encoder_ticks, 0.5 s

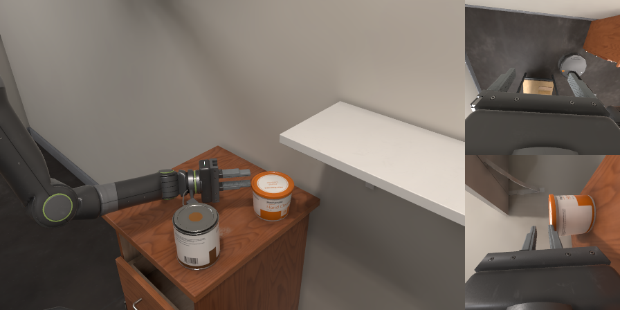R joints 7 15 69 86 37 23, 588 -473 115, 78 -62 0, 0 -1 -100, 24. L joints -52 146 23 -17 104 138, 472 643 609, 0 0 -100, 0 -100 0, 110. Torso joints 935. Camera -31 -1058 723, 59 61 -53, 71 -70 -1
2128,2215,2834,3028,2470,2310,24,1459,3713,2309,1858,3231,3622,110,935

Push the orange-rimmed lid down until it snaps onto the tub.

2077,2270,3023,3189,2400,2075,24,1460,3713,2311,1857,3230,3623,110,935
